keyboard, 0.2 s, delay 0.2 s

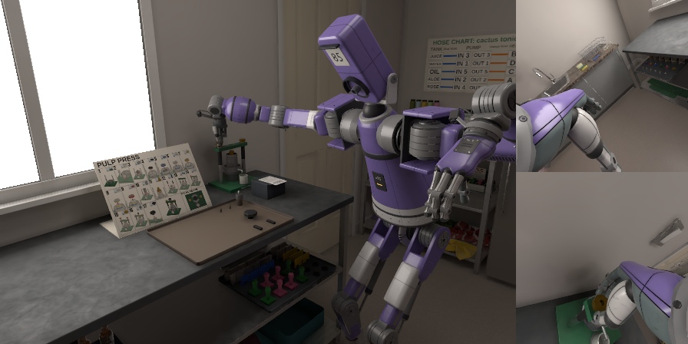R -203 384 1764, -1 100 -1, 4 1 100, 25, tips 11 25 124, 24 66 125, 6 65 124, -10 40 62. L 370 289 686, 0 100 0, 84 0 55, 96, tips 15 12 123, 21 -106 124, 4 -106 125, -13 -107 122. Base. Camera 611, -1 29 96, 100 3 0

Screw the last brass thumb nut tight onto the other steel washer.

R> f1 s1 q23 z3
